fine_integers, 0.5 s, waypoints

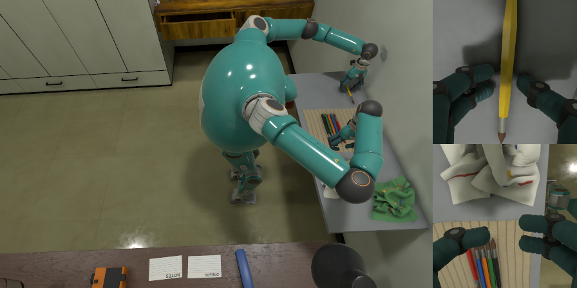R 356 -234 961, -1 0 -100, -100 1 1, 26, tips 0 -23 129, 12 21 131, -12 21 130. L 564 199 847, 1 -2 -100, 100 1 1, 23, tips 0 21 145, 12 -20 146, -12 -20 147. Base. Camera -124 -741 1840, -3 53 -85, 100 -2 -5
35638,-23365,96107,22080,-22206,-112,2632,0,-2262,12930,1151,2081,13052,-1152,2079,13022,56407,19906,84674,21967,22181,-162,2344,0,2101,14545,1152,-1954,14627,-1152,-1952,14651,0,0,0

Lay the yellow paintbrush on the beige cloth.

35662,-23350,96099,22080,-22204,-116,2649,0,-2288,12880,1151,2092,13044,-1151,2089,13014,56405,19893,84575,21960,22168,-164,705,0,1173,14548,1151,-1291,14627,-1152,-1020,14655,2,0,0
